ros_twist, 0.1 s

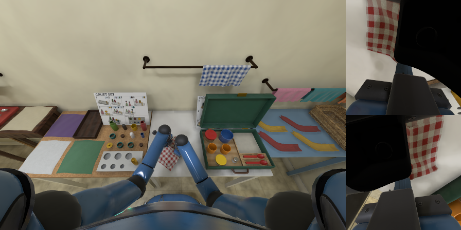R 449 -52 61, 4 -2 -100, 82 -58 4, 2. L 518 46 57, 3 -2 -100, -82 58 -4, 2. Base. Head 0 50. Camera 150 0 887, 62 0 -78, 0 -100 0

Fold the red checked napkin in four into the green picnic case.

right_twist: {linear: {x: 0.016, y: -0.008, z: 0.104}, angular: {x: -0.10, y: -0.16, z: 0.07}}
right_gripper: {position: 0.000}
left_twist: {linear: {x: 0.006, y: 0.003, z: 0.104}, angular: {x: -0.13, y: -0.17, z: 0.08}}
left_gripper: {position: 0.000}
cmd_vel: {linear: {x: 0.000, y: 0.000}, angular: {z: 0.00}}
head: {pan: 0.00, tilt: 0.00}
